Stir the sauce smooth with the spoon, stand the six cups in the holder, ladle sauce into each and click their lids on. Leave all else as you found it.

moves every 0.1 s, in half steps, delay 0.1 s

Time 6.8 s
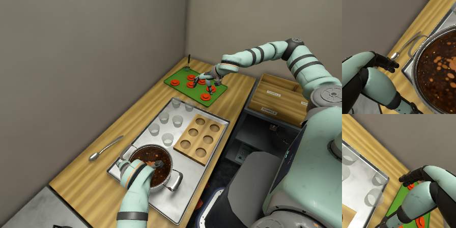C550 R533640410500600500424500564080t513490603i518589604m503590605e623592418 L457655307500600500576500436081t513510603i518411604m503410605e480615217

hold
hold
hold
hold
L500486500t500499500i500501500m500501500
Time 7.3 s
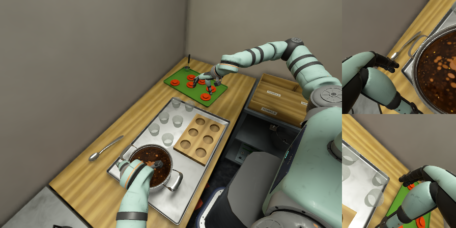C550 R533640411500600500424500564080t513490603i518589604m503590605e623592418 L456655307500600500576500436081t513510603i518411604m503410605e480615217

L495478505500498500500t500494501i500506501m500507500
L474482520500494500500t500489501i500511501m500512500
L452490534500492500500t500485501i500514501m500512500
L437494546500490500500t500487500i500512500m500512500
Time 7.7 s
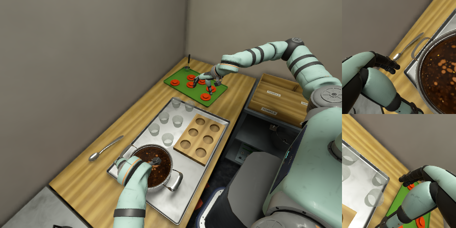C550 R533640410500600500424500564080t513490603i518589604m503590605e623592417 L452652310501600500578500438070t513502604i518420605m504419605e478616223

L431496551500488502500t500489500i500511500m500512500
L433496550502488502500t500488500i500511500m500512500
L442496543502490502500t500487500i500512500m500512500
L461496530500494502500t500496500i500502500m500501500
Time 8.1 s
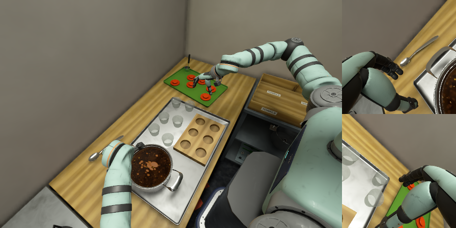C550 R533640411500600500424500564080t513490603i518589604m503590605e623592418 L437652322501600500583499445041t513488605i518434606m504434605e474619238

L477496516500496502500t501486497i500508498m500504499
L491496507t500498500i500503500m500504500
Lt500495499i500506499m500503499
Lt501486496i500512497m500507498
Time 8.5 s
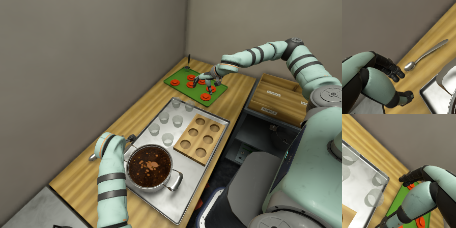C550 R533640411500600500424500564080t513490603i518589604m503590605e623592418 L433652325501600500585499447025t513478604i518441605m504439605e474619242

Lt500501500i500501500m500501500
Lt500492498i500505499m500503500
Lt499509502i500493502m500499501
L502496498
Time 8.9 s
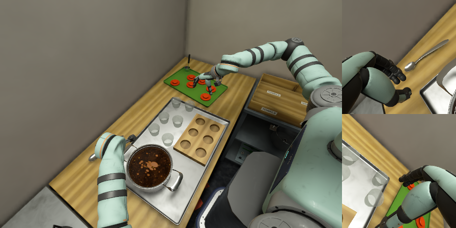C550 R533640411500600500424500564080t513490603i518589604m503590605e623592418 L433652325500600500585500447015t513472602i518447604m504442604e474619242

L502494498m500499501
hold
hold
hold
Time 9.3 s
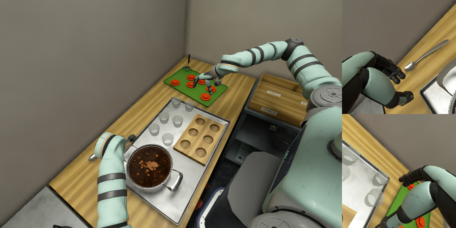C550 R533640411500600500424500564080t513490603i518589604m503590605e623592418 L433651325500600500585500447026t512480604i518442605m504441605e474619242

R502504498 L502504498
R500520500e493514503 L500520498e497524504
R500536500e491528507 L500536498e491540503
R500544500e492538509 L500544500e488548502
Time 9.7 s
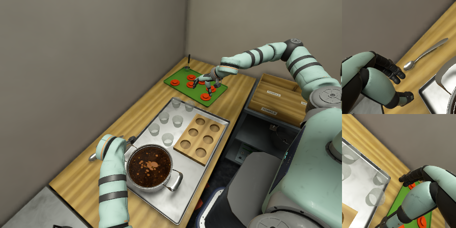C550 R533645410500600500424500564080t513490603i518589604m503590605e623595418 L433657325500600500585500447026t512480604i518441605m504441605e473624241

R500534500500500500500e494536509 L500534500e488542502
R502518498e497528508 L502518498e490528500
R505498497 L505498497e494508501
L507490497e497498504
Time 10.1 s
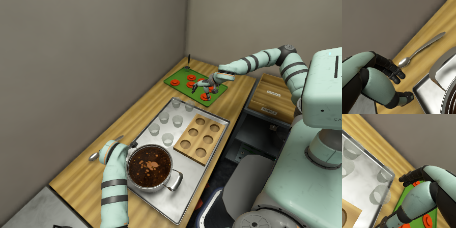C550 R533651411500600500424500564080t513490603i518589604m503590605e622601420 L432662325500600500585500447026t512480604i518441605m504441605e471630240

hold
hold
hold
L496504510502500502500
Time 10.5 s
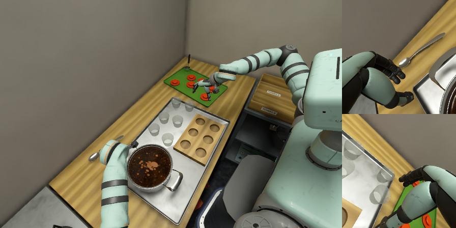C550 R533650411500600500424500564080t513490603i518589604m503590605e622601420 L433662325500600500585500447026t512480604i518441605m504441605e471629241

L491510519503500505500
L484520536505502507500
L475530551507504509500
L469538564508504512500
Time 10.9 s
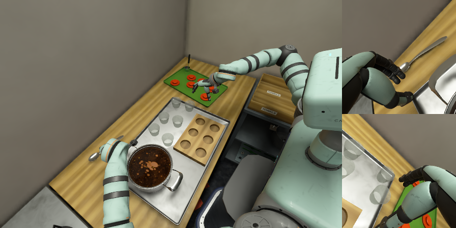C550 R533650410500600500424500564080t513490603i518589604m503590605e622601420 L428666333496600503584505446026t512480604i518441605m504441605e471634247

L466544571508504513500
L463546573510504516500
L463546573510504516500
L463544573510504516500
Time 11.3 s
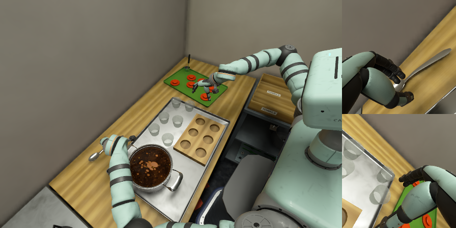C550 R533650411500600500424500564080t513490603i518589604m503590605e622601420 L420677349487599510581517444026t512480604i518441605m504441605e474640263

L466542567510504514500
L475540555508504512500
R502498498 L481536539507502509500
L490532523505500507500
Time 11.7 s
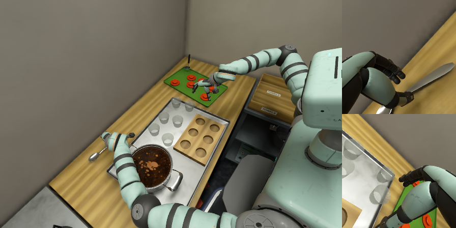C550 R533650411500600500424500564080t513490603i518589604m503590605e622601420 L413687362479597515578526443026t512480604i518441605m504441605e478642278

L496528510
L500524500
L502518498
L503510496
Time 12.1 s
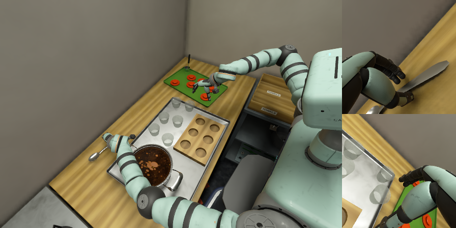C550 R534650411500600500424500564080t513490603i518589604m503590605e623600420 L413692364478596516578528443025t512479604i518441605m504441605e480643281

hold
Lt501501501
Lt501502501
L500504498
L500502498t501503501
L500500498t501500501i500503500m500503500
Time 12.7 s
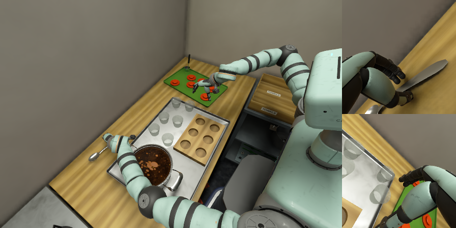C550 R534651411500600500424500564080t513490603i518589604m503590605e622601420 L413692363478596516578527443025t512479604i518441605m504441605e480643282

Lt500497501i500505500m500505500
Lt500496500i500505500m500505500
Lt500495500i500506500m500505500
Lt500495500i500506500m500505500
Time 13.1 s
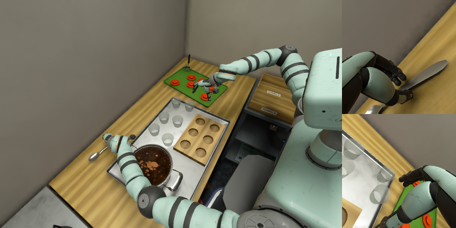C550 R533651411500600500424500564080t513490603i518589604m503590605e622601420 L412692364478596516578527443016t512476605i518447606m504447606e480643282

Lt500495500i500506500m500506500
Lt500495500i500506500m500506500
Lt501495499i500504499m500502499
Lt502485495i499509496m500505497
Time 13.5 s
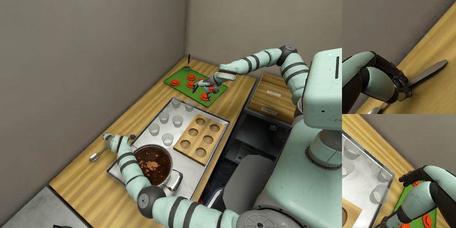C550 R533651411500600500424500564080t513490603i518589604m503590605e622601420 L412692364478596516578527443006t513471605i518453606m504452606e480643282

Lt503477490i499514493m500507496
L502494498t503477489i499514493m500507496
L503482496i499515493m501509496
L503470496
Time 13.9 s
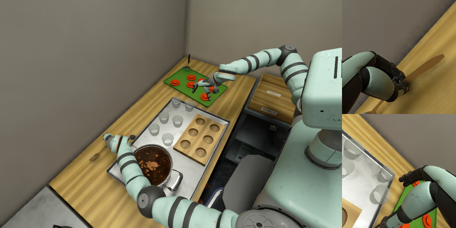C550 R533651411500600500424500564080t513490603i518589604m503590605e623601420 L412691364478596516578527443000t513465602i518456604m503454604e480643281

L503452496503502496500
L501436496506504491500t502481490i500517491
L501416496509504485500e480460488
L501400496512506480500
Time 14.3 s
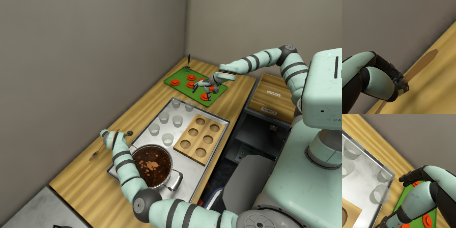C550 R533650411500600500424500564080t513490603i518589604m503590605e623600420 L412678363484597520578525443000t513465602i516456604m505455604e476638277

L505396493512508476500
L516400490514508474500
L529410483515508472500
L543426475517508470500
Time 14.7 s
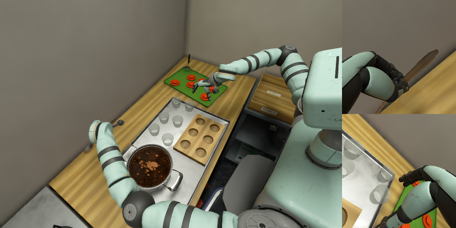C550 R533651411500600500424500564080t513490603i518589604m503590605e623600420 L417655361508594532579514440000t513465602i516456604m505455604e472630272

L554442468517508468500
L561454466517508468500
L569468463515510468500t501481491i500516492
L576476460515510468500
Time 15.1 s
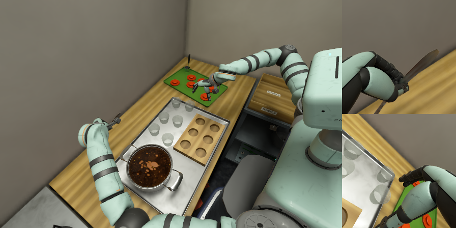C550 R533650411500600500424500564080t513490603i518589604m503590605e623600420 L430647355528587541577505436000t513465602i517456604m505455604e471631260

L578478460517508468500
L578480460518508466500
L578482460518510466500
L578482460517510468500
